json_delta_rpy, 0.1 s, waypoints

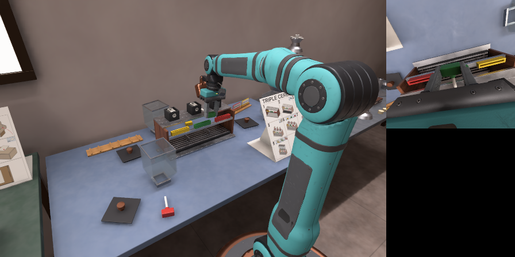R 548 -208 198, 1 9 -100, 25 96 9, 43. Base. Camera -47 526 668, 60 -62 -50, -72 -69 -1

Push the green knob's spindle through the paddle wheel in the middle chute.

{"arm": {"position": {"x": 15.0, "y": 9.3, "z": -9.3}, "rotation": {"roll": 0.0, "pitch": -0.5, "yaw": -1.0}, "grip": 0.30}, "base": {"forward": 0.6, "left": 0.4, "turn_left": 0.0}}
